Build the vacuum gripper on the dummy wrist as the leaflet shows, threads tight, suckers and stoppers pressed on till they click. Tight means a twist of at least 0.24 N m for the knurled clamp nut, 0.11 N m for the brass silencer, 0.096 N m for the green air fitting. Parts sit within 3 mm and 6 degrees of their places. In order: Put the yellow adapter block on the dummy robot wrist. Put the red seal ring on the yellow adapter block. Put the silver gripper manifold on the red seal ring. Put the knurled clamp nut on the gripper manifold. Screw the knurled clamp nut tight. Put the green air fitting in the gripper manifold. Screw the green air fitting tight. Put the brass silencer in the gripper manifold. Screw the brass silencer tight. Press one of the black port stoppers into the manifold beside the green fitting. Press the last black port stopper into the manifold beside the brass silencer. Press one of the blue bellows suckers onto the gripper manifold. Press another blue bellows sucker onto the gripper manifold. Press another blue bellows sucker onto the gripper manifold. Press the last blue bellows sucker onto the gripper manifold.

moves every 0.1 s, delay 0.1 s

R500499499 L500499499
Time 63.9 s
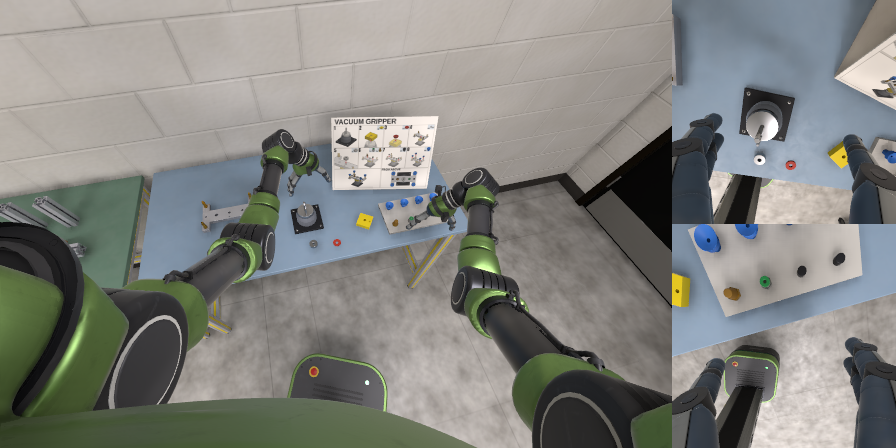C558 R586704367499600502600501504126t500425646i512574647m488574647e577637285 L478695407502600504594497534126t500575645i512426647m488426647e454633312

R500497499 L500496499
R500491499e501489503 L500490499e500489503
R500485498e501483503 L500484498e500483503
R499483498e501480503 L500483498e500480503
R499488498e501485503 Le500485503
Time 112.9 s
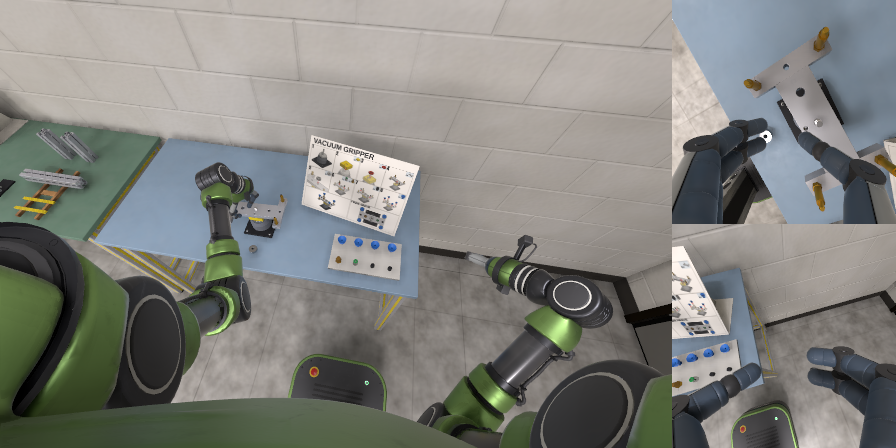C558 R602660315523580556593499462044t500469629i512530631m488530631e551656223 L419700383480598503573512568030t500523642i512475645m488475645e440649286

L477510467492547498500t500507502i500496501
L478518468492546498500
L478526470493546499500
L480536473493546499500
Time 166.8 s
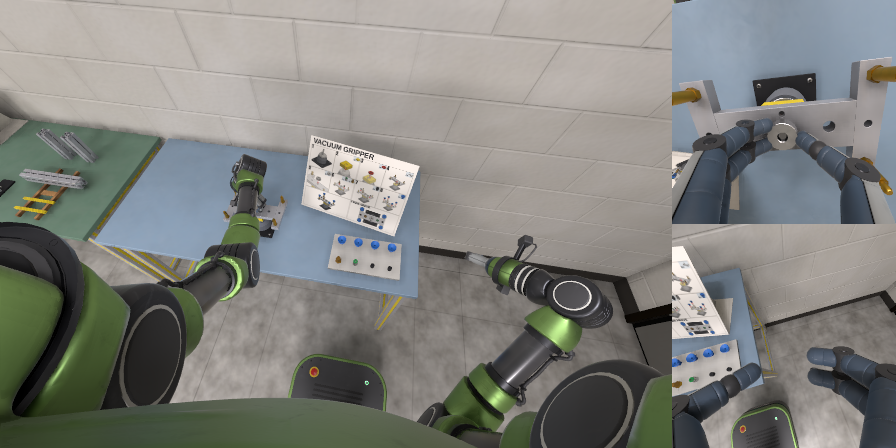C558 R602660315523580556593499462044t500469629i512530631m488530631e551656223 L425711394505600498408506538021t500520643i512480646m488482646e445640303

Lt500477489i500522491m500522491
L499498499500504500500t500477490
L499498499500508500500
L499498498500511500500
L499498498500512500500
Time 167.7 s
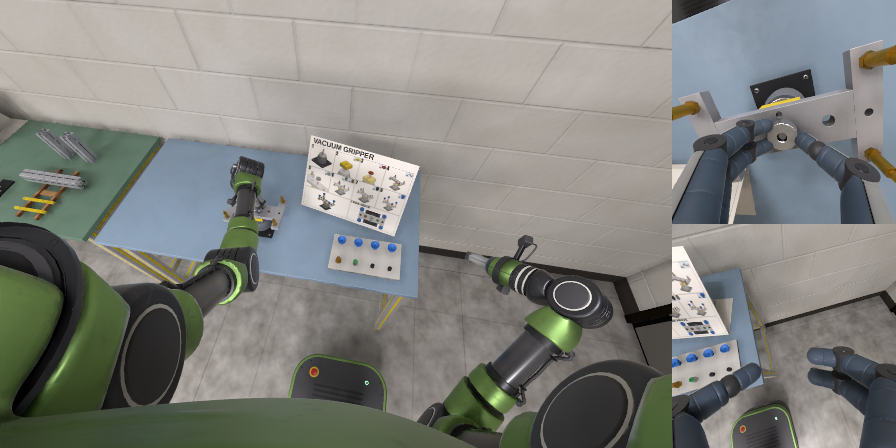C558 R602660314523580556593499462044t500469629i512530631m488530631e551656223 L425711394506600497415506552021t500520643i512480646m488483646e445641301

L499499498500507500500
L499499498500506501500
L499499497500505501500
L498499497500505500500
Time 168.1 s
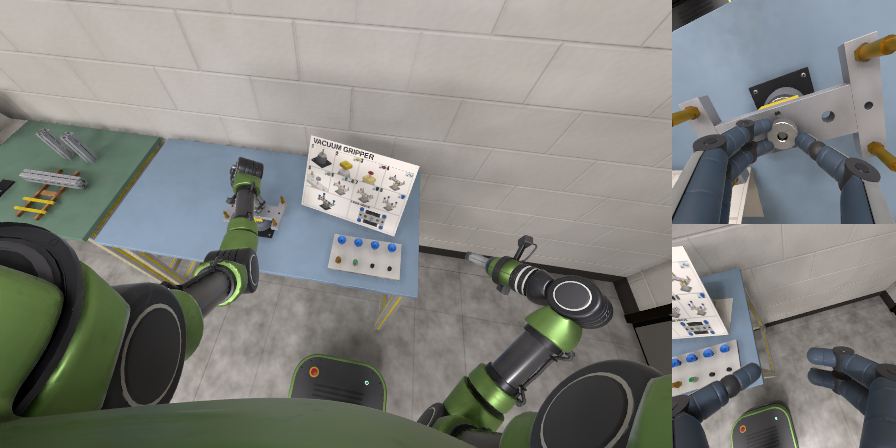C558 R602660314523580556593499462044t500469629i512530631m488530631e551656223 L425711394505600497418506557021t500520643i512480646m488483646e445642300

L498499497500504500500i500524491m500519492
L498499497500503500500
hold
L498499497500502500500
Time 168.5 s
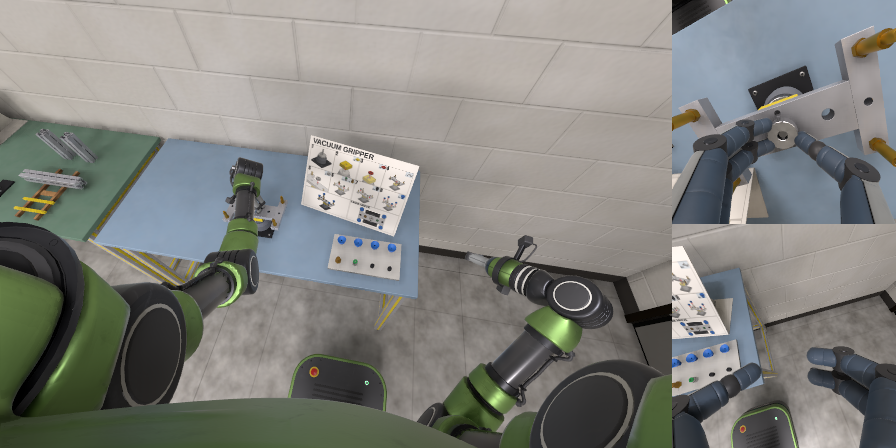C558 R602660314523580556593499462044t500469629i512530631m488530631e551656222 L425711394505600497420506560020t500520643i512480646m488484645e445642300

L498499497500502500500
hold
hold
hold
Lt500488496i500513496m500509497
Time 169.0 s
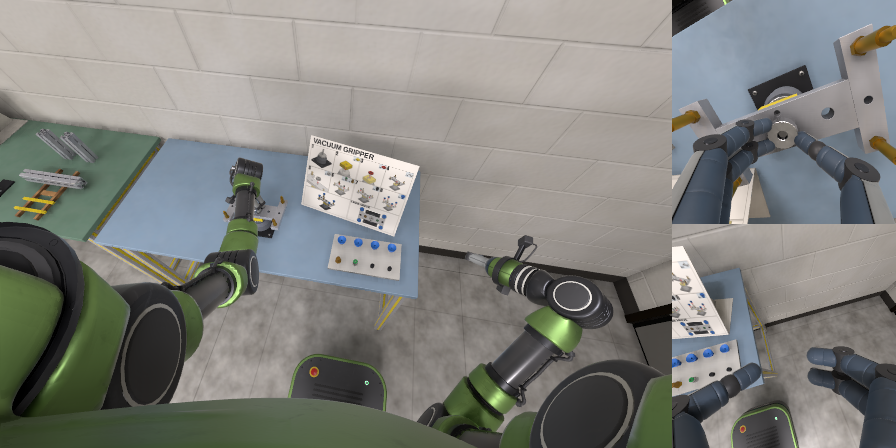C558 R602660314523580556593499462044t500469629i512530631m488530631e551656222 L425711394505600497421506561020t500519643i512479646m488484645e445642300

L497499496t500501500i500501500m500501500
Lt500502500i500499500m500499500
Lt500502500i500498500m500498500
Lt500502500i500498500m500498500
Lt500501500m500499499
hold
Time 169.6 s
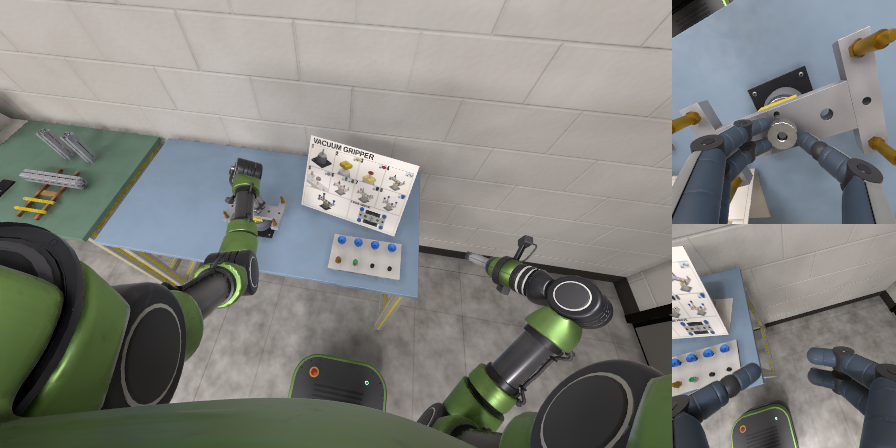C558 R602660314523580556593499462044t500469629i512530631m488530631e551656223 L425711394505600497421506561027t500523643i512477647m488480646e445643300

Lt500499500
Lt500498500
Lm500502499
Lm500503499
hold
Lm500504499
hold
Lt500499499
L500499498500497500500t500498499m500505499
L500498498500492500500
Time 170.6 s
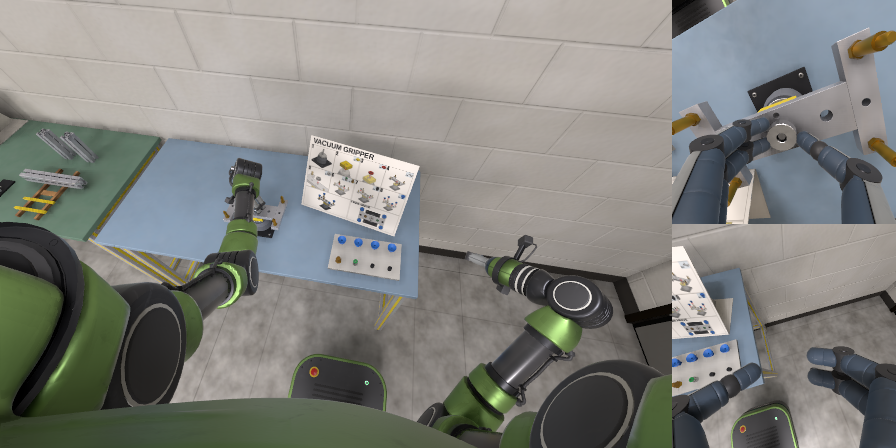C558 R602660315523580556593499462044t500469629i512530631m488530631e551656223 L425711394505600497421506562027t500522643i512476647m488479646e445643300

L500498498500486500500
L499498498500482500500
L499499498500482501500m500505498
L499500499500485501500
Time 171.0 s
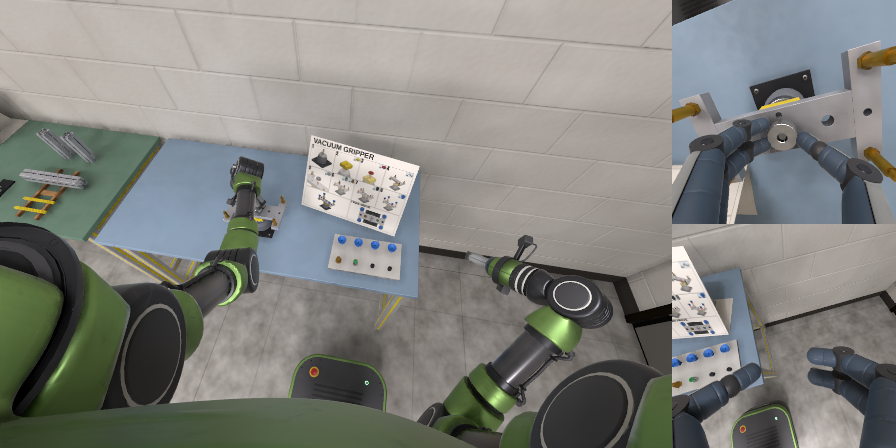C558 R602660314523580556593499462044t500469629i512530631m488530631e551656223 L425711394506600497415506552027t500522643i512476647m488479646e445642301

L500500499500490500500m500506498
hold
hold
Lt500498500
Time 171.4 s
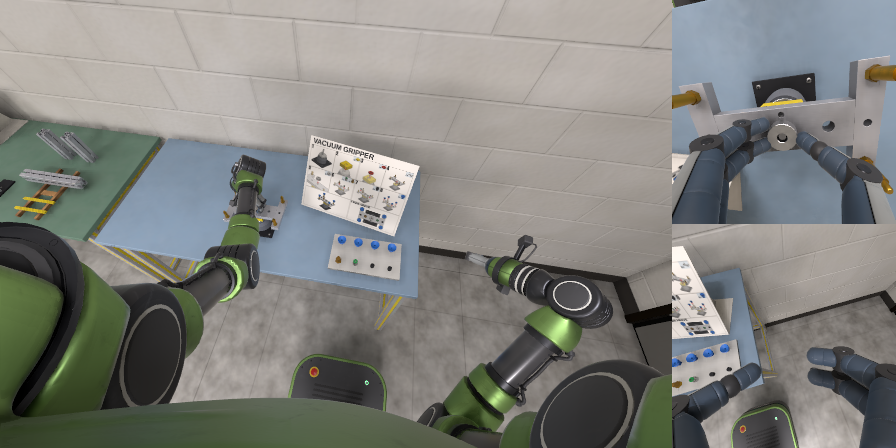C558 R602660315523580556593499462044t500469629i512530631m488530631e551656223 L425711394506600498408506540026t500521643i512476647m488480646e445641303

hold
Lt500504502i500505500m500501500
Lt500505502m500499501
Lt500505502i500505500m500498501
Lt500502501i500501500
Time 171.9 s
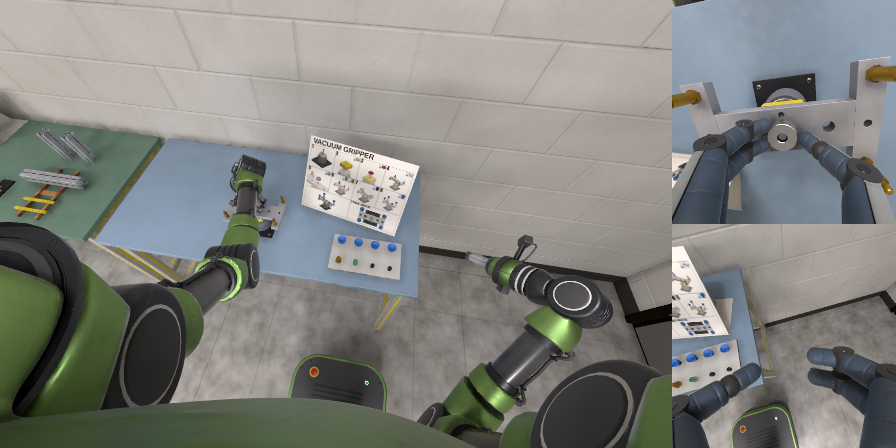C558 R602660315523580556593499462044t500469629i512530631m488530631e551656223 L425711394506600498408506539028t500525645i512479647m488479646e445641303

Lt500490497i500509497m500508498
Lt500478492i500517494m500516495
Lt500472487i500523490m500522491
L499499499t500476489
Lt500476489i500523490m500522491
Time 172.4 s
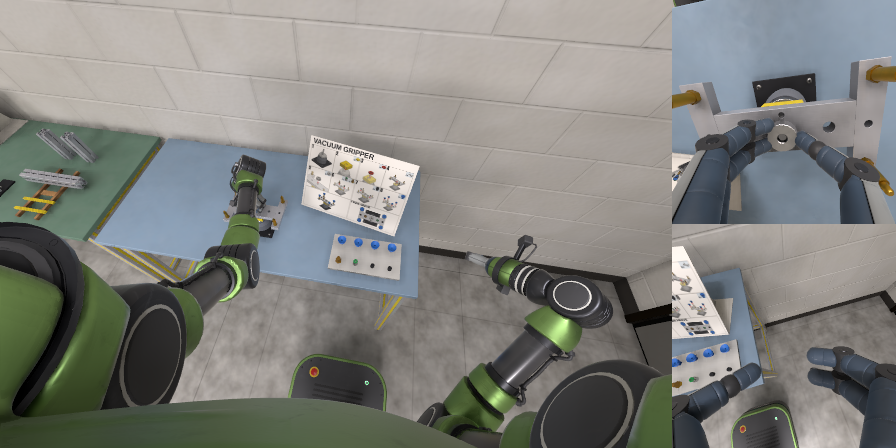C558 R602660315523580556593499462044t500469629i512530631m488530631e551656223 L425711394506600498408506539021t500519643i512481646m488481646e445641303

L499498499500504501500
L499498499500508501500
L499499498500511500500
L499499498500512500500
L499498498500512500500
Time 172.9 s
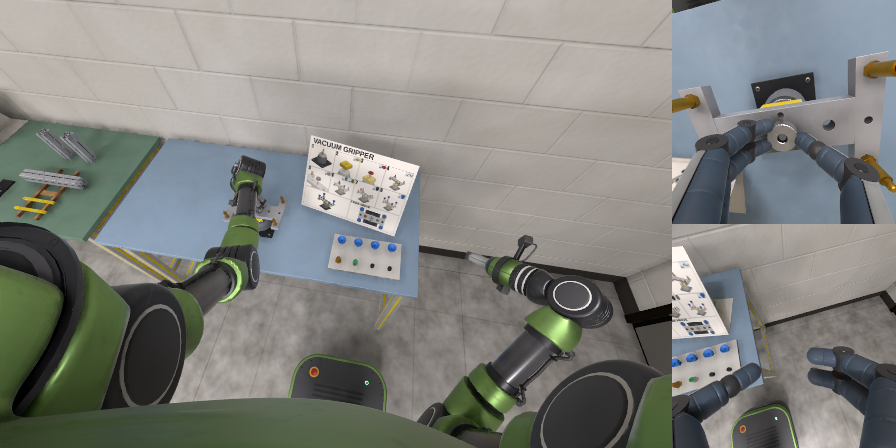C558 R602660315523580556593499462044t500469629i512530631m488530631e551656223 L425711394505600497411506545021t500520643i512481646m488482646e445641302

L499499498500511500500
L499499498500510500500
L499499498500509500500
L499499498500508500500
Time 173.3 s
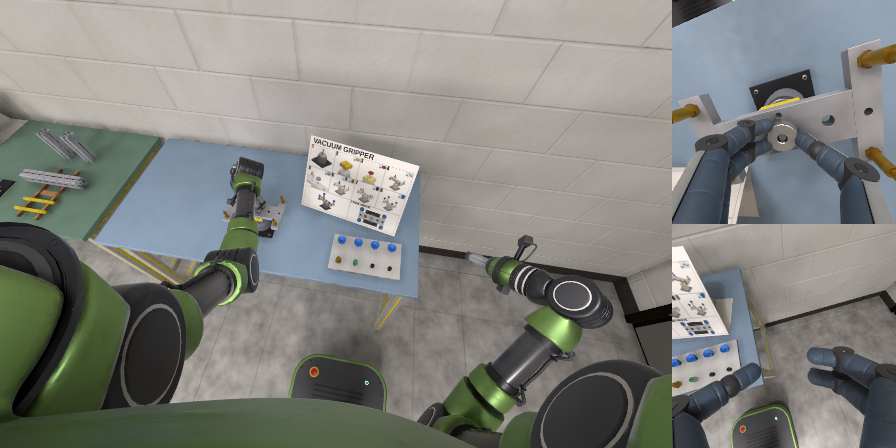C558 R602660314523580556593499462044t500469629i512530631m488530631e551656223 L425711394505600497416506554021t500520643i512481646m488482646e445642301

hold
L499499498500506501500
hold
L499499498500505500500
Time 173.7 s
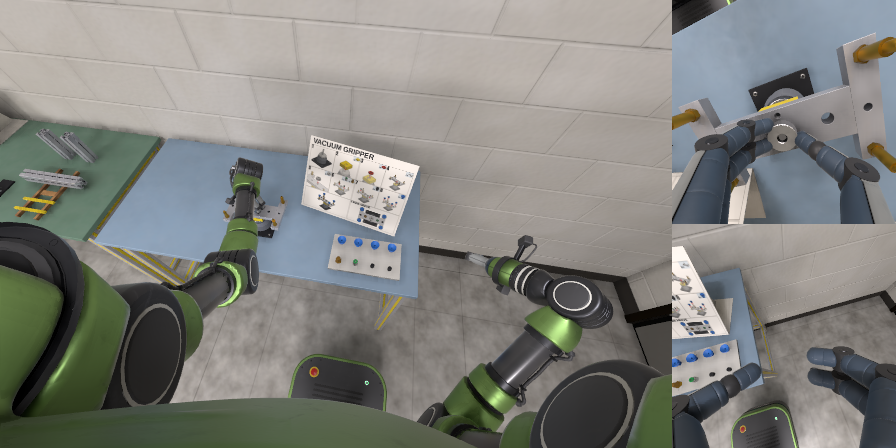C558 R602660314523580556593499462044t500469629i512530631m488530631e551656223 L425711394505600496419506559021t500520643i512481646m488482646e445642300

hold
L499499498500504500500
L499499498500504500500
hold
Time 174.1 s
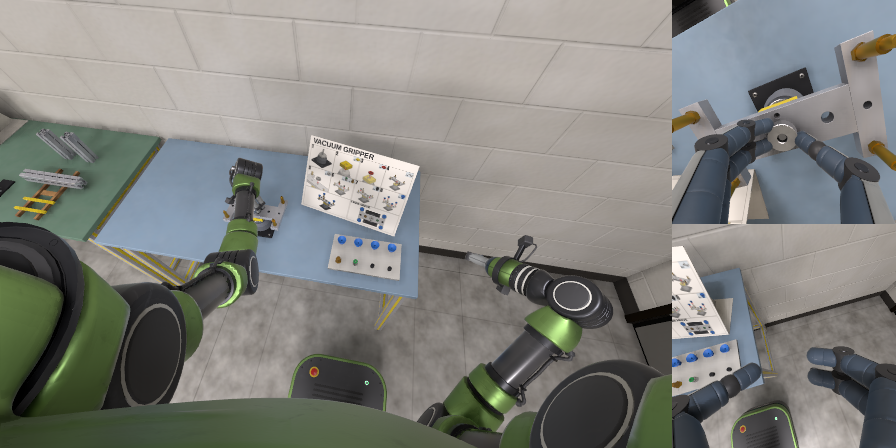C558 R602660314523580556593499462044t500469629i512530631m488530631e551656223 L425711394505600496421506561021t500520643i512481646m488482646e445642300

hold
hold
hold
L499499498500503501500
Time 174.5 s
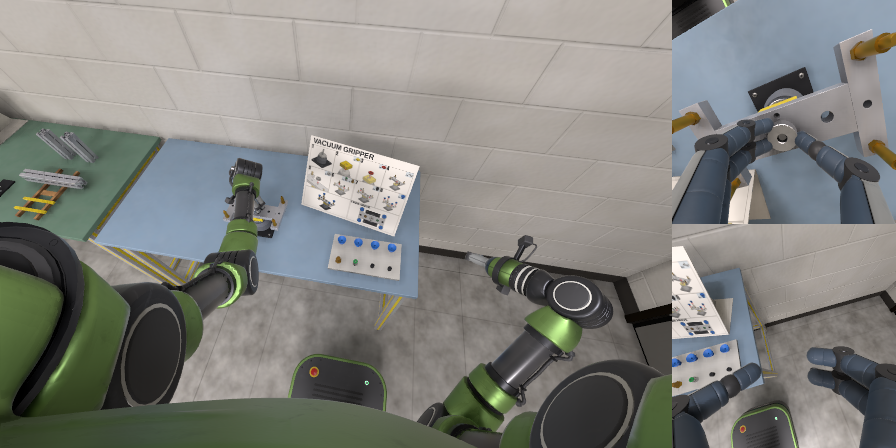C558 R602660314523580556593499462044t500469629i512530631m488530631e551656223 L425711394505600496421506561021t500520643i512481646m488482646e445642300

L499499498500504501500
hold
L499499498500504500500
L499499498500504500500
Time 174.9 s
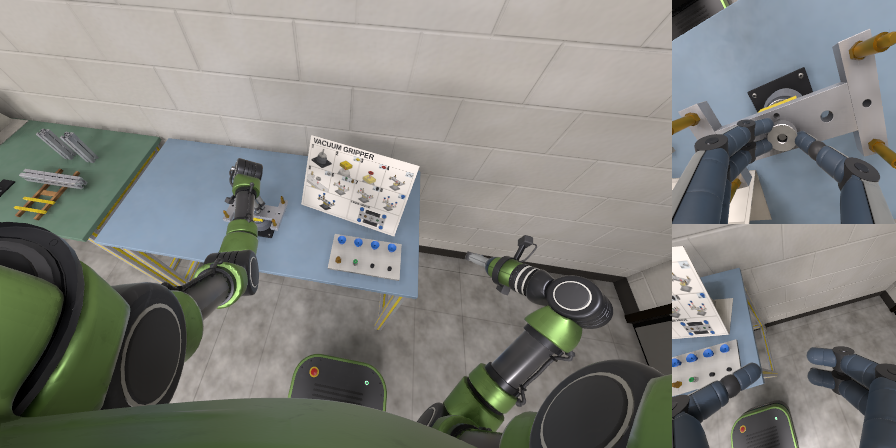C558 R602660314523580556593499462044t500469629i512530631m488530631e551656223 L425711394505600496422506562021t500520643i512481646m488482646e445643299

L499499498500504500500
L499499498500504500500
L499499498500504500500
L499499498500504500500
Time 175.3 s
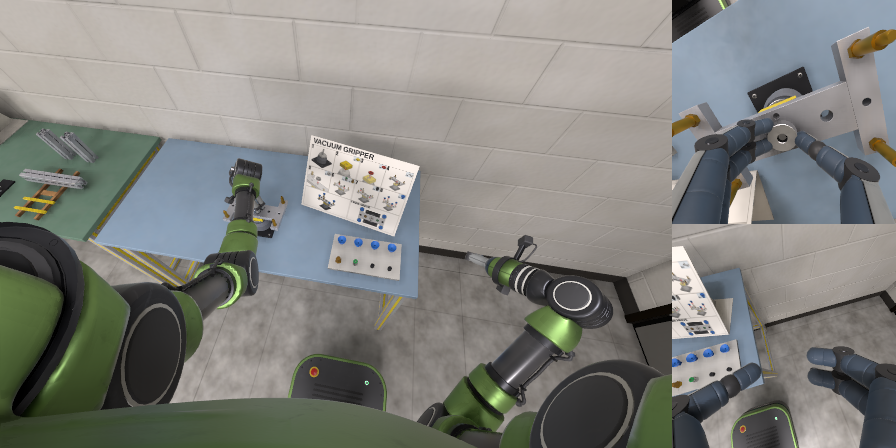C558 R602660314523580556593499462044t500469629i512530631m488530631e551656223 L425711394505600496423506564021t500520643i512481646m488482646e445643299

L499499498500504500500
L499499498500504500500
L499499498500504500500t500477490i500525490
L499499498500504500500
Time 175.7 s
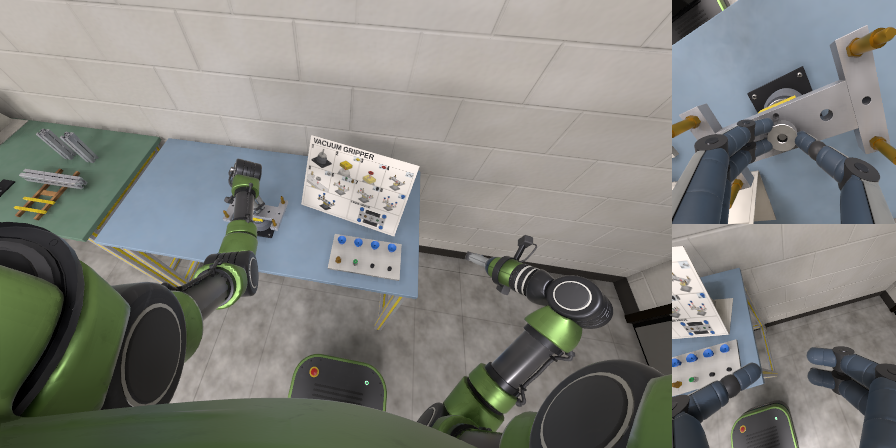C558 R602660314523580556593499462044t500469629i512530631m488530631e551656223 L425711394505600496425506565021t500520643i512480646m488482646e445643299

hold
hold
hold
L499499497500503501500
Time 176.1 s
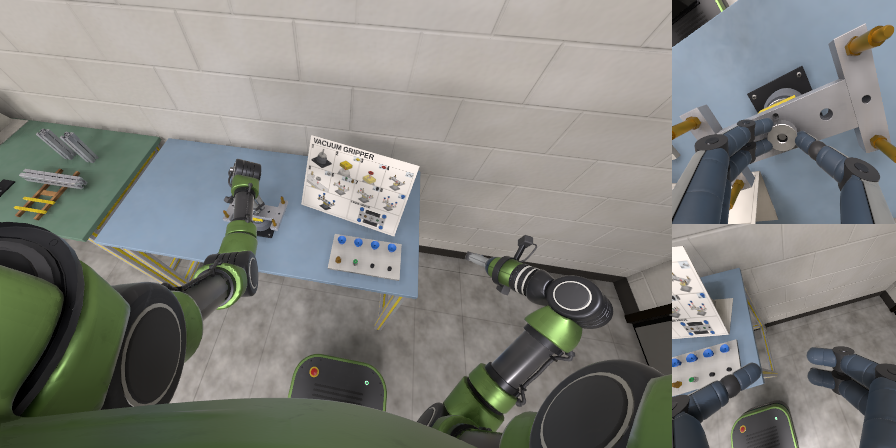C558 R602660314523580556593499462044t500469629i512530631m488530631e551656223 L425711394505600496426506566021t500520643i512480646m488482646e444643299

L499499497500504501500
hold
L499499498500504500500
L499499498500504500500
L498499498500504500500
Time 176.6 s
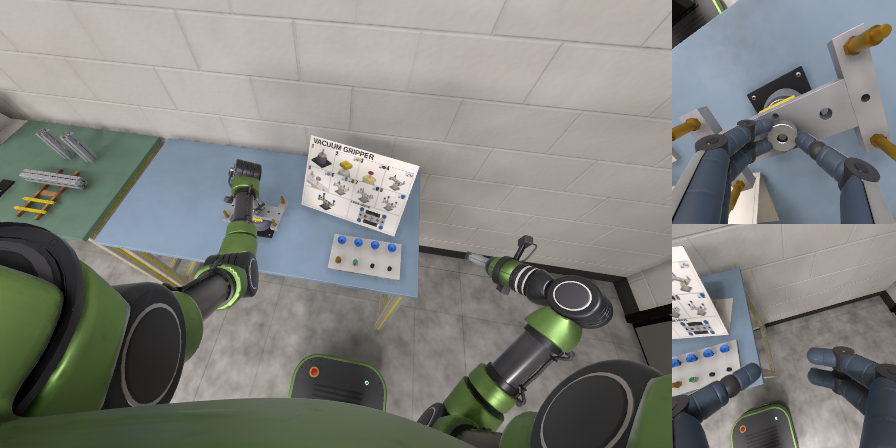C558 R602660314523580556593499462044t500469629i512530631m488530631e551656223 L425711394504600496427506568021t500520643i512481646m488482646e445643299

L498499498500504500500
L498499497500504500500
L498499497500504500500
L498499497500504500500
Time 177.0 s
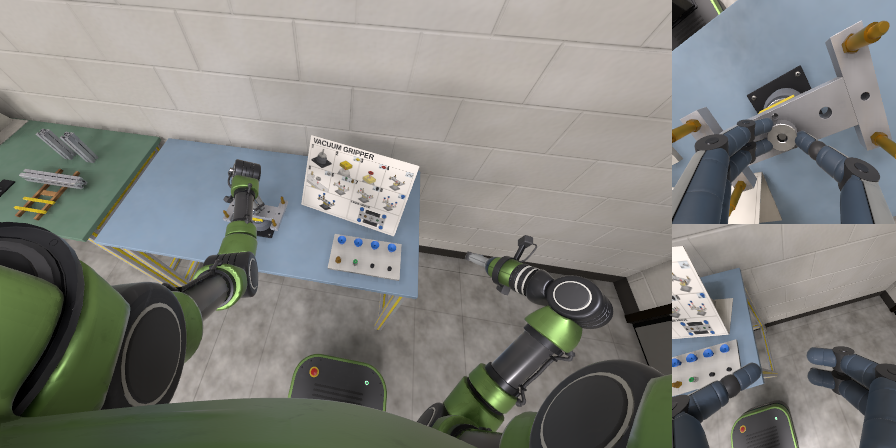C558 R602660314523580556593499462044t500469629i512530631m488530631e551656223 L425711394505600496428506569021t500520643i512480647m488482646e444643299

L498499497500504500500
L498499497500504500500
L498499497500504500500
hold
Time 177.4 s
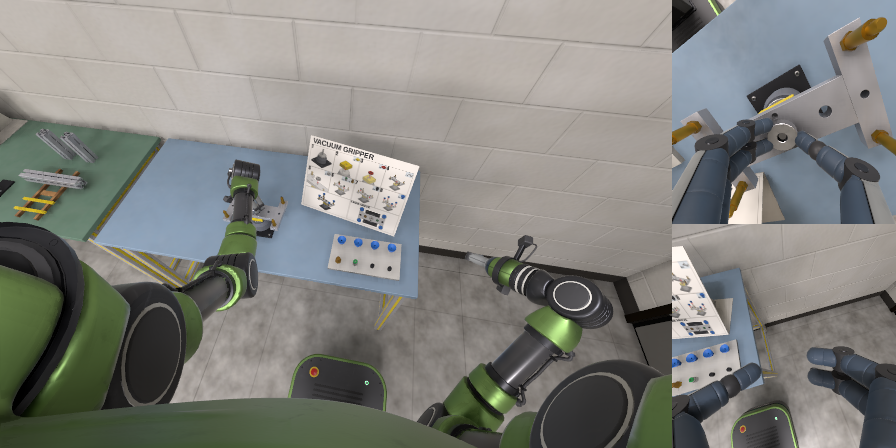C558 R602660314523580556593499462044t500469629i512530631m488530631e551656222 L425711394505600496430506571021t500520643i512480647m488482646e444643298

L498499497
Li500526488m500519492
L498499497500502501500
hold
hold
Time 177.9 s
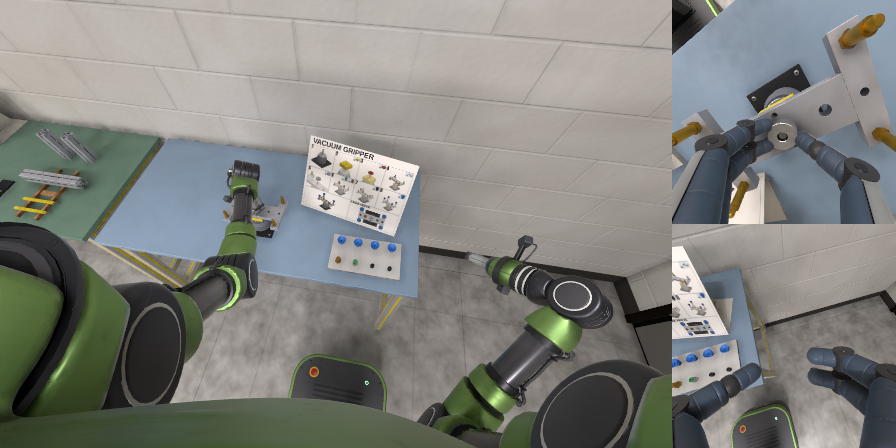C558 R602660314523580556593499462044t500469629i512530631m488530631e551656222 L425711394505600496431506572021t500520643i512480647m488483646e444643298

hold
Lt500488496i500514495m500510496
Lt500500499i500501500m500501500
Lt500501500i500499500m500499500
Lt500502500i500498500m500497500
Lt500502500i500498500
hold
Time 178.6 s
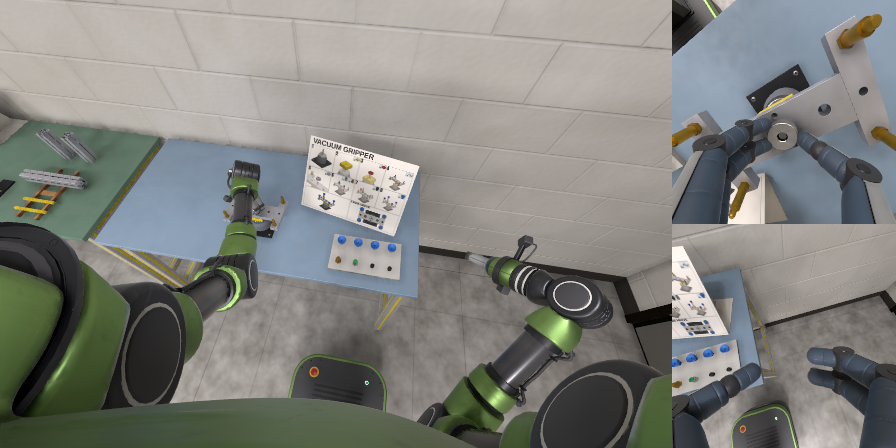C558 R602660314523580556593499462044t500469629i512530631m488530631e551656223 L425711394504600496432506573026t500522644i512478647m488480646e444644298

hold
Lt500499500m500501499
Lt500498500
Lm500502499
hold
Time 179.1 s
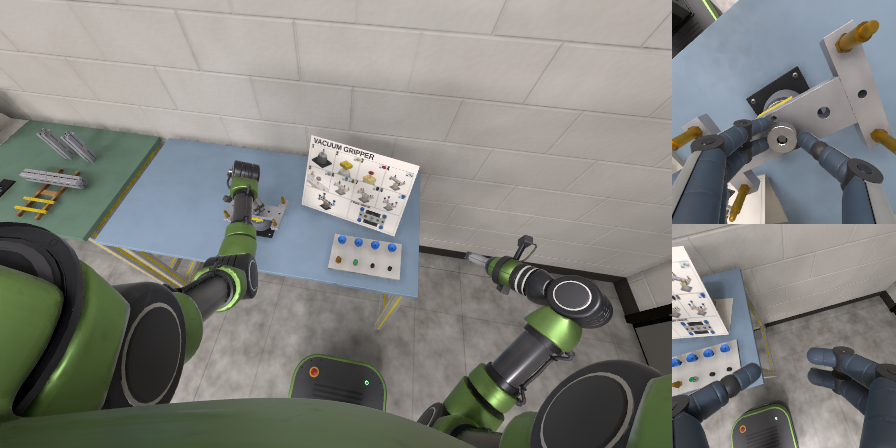C558 R602660315523580556593499462044t500469629i512530631m488530631e551656223 L425711394504600496432506573028t500522644i512477647m488478646e444644298

hold
L500488498
L502477498502500500500t500503501i500502499m500500501
L508471498507501500500t500499501i500505499m500502500
L517473497513501501500t500494499i500508498m500505499
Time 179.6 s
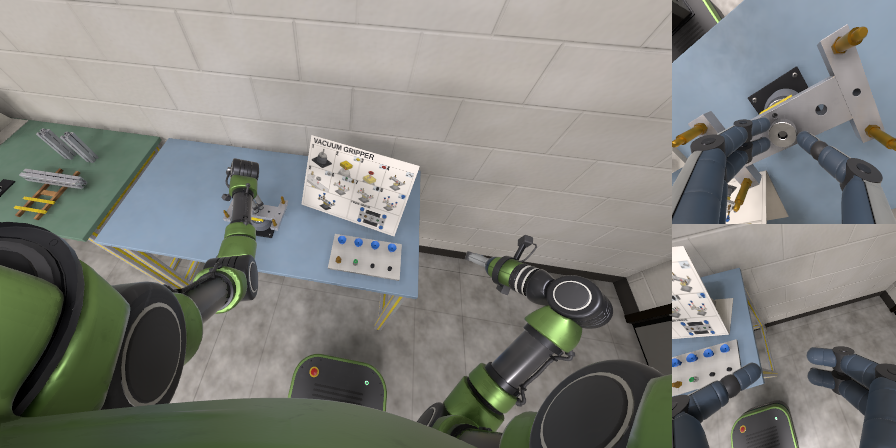C558 R602660315523580556593499462044t500469629i512530631m488530631e551656223 L425707394504600497432505573028t500523644i512477647m488478646e445644297

L526479496519501502500t500491498i500508498m500507498
L532483495522501502500t500502501i500497501m500498501
L537486493524502502500t500506502i500494501
L542488492525503501500
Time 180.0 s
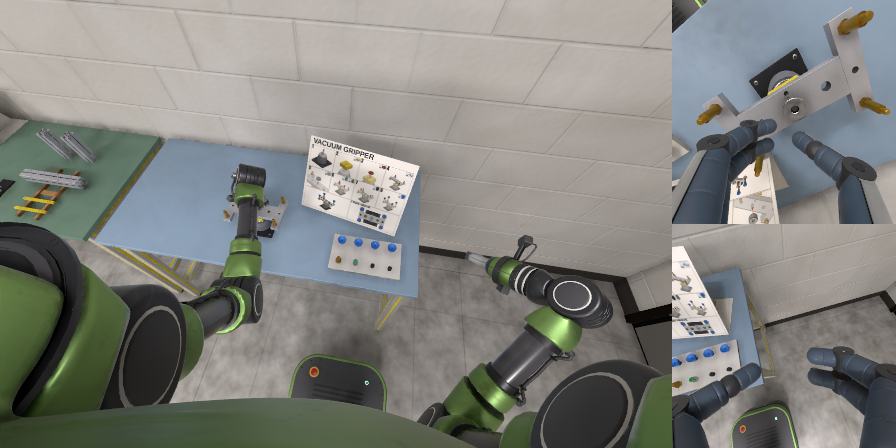C558 R602660315523580556593499462044t500469629i512530631m488530631e551656223 L433700394502599516433489573020t500519644i512482646m488481646e448649287

L546491489525504500500
L550494485525505499500
L554498479523506498500m500499500
L558501474522507498500
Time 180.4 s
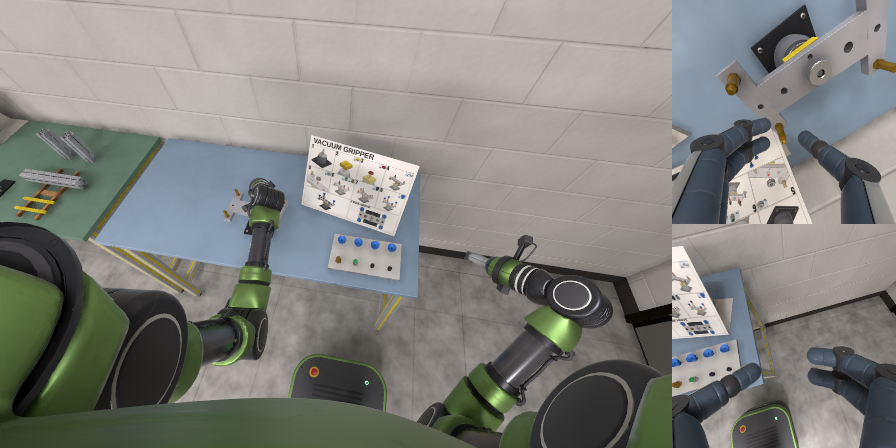C558 R602660315523580556593499462044t500469629i512530631m488530631e551656223 L447698391503591542436469570029t500524645i512477646m488478647e451654271

L560505469518508497500
L561509466514510497500
L560512465508510497500
L559515465502510497500
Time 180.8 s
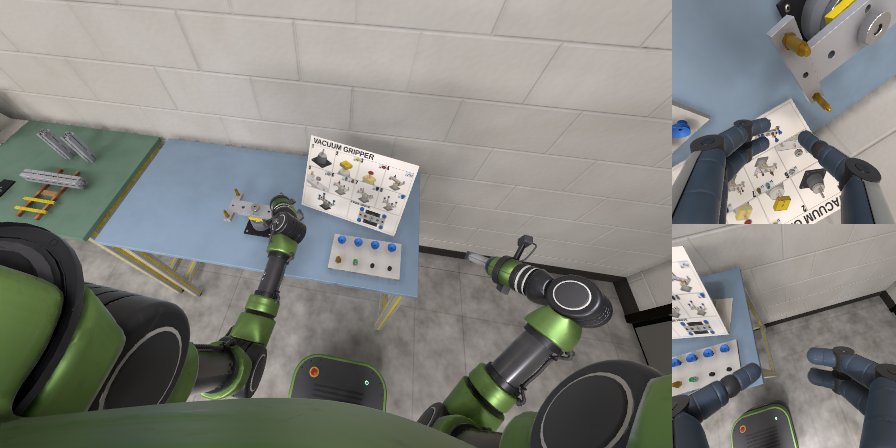C558 R602660315523580556593499462044t500469629i512530631m488530631e551656223 L466699382509581558441457569030t500524645i512477646m488477647e451657256

L558516465497510498500
L557518465492509499500
L556519465488509500500
L556520465484509502500
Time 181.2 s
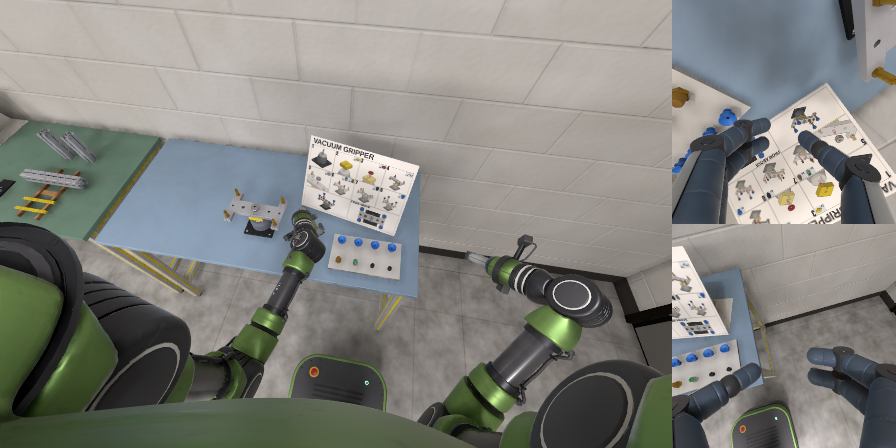C558 R602660315523580556593499462044t500469629i512530631m488530631e551656223 L485704371516582554448460575030t500524645i512477646m488477647e449657250

L554520467480508503500
L552520468478508505500
L547519470477507506500
L544518472477507507500
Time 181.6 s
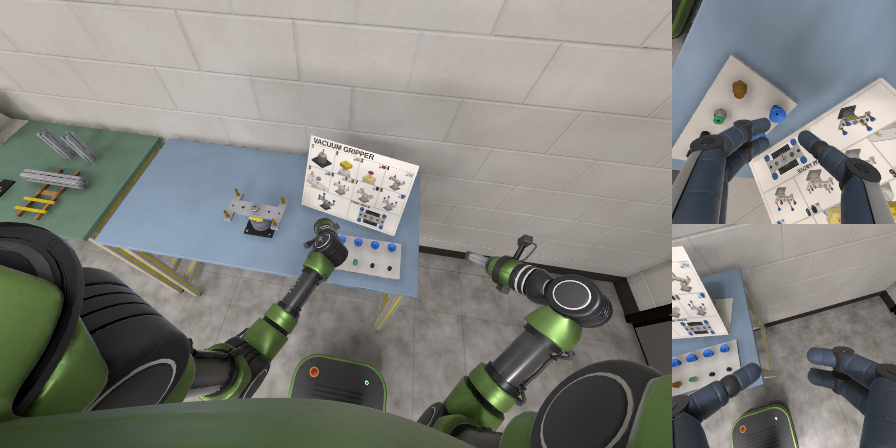C558 R602660315523580556593499462044t500469629i512530631m488530631e551656224 L502711361517592535456475586030t500524645i512477646m488477647e452657254

L539516475476506507500
L535515478476506508500
L529515481477505508500
L524515484480505508500
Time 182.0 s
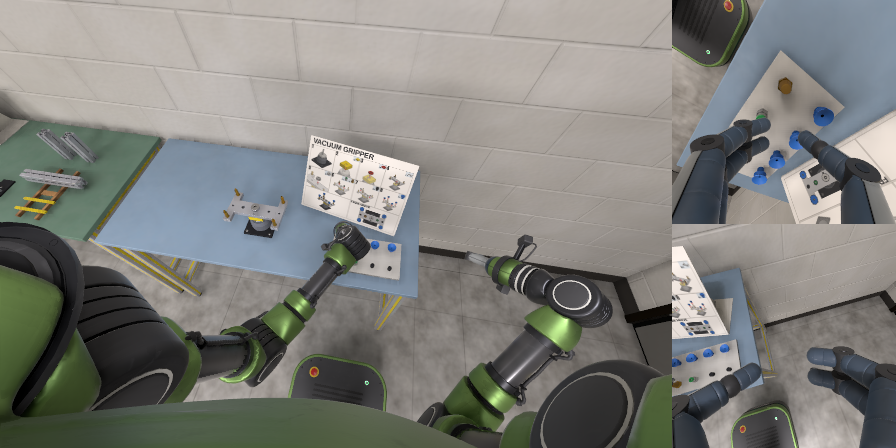C558 R602660315523580556593499462044t500469629i512530631m488530631e551656223 L515717352510599510463494593030t500524645i512477646m488477647e460655263

L516516489485504506500
L510516493490502504500
L504512496
hold
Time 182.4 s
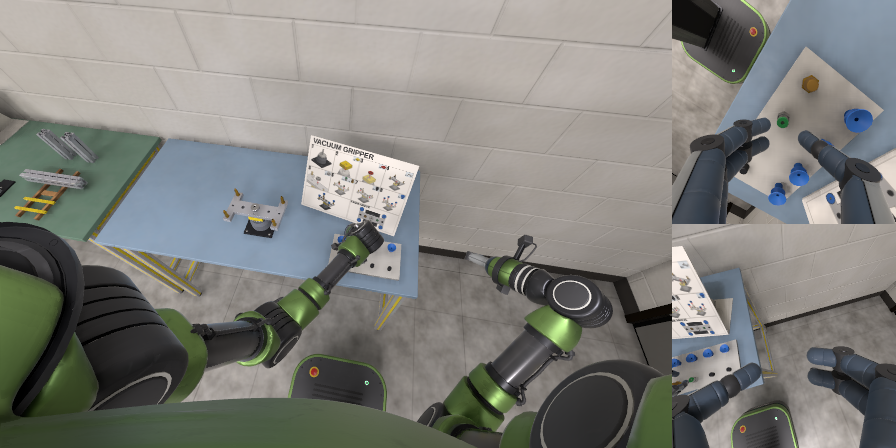C558 R602660315523580556593499462044t500469629i512530631m488530631e551656223 L520722348503600493466507594030t500524645i512477646m488477647e467653271

hold
hold
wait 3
L499499500
hold
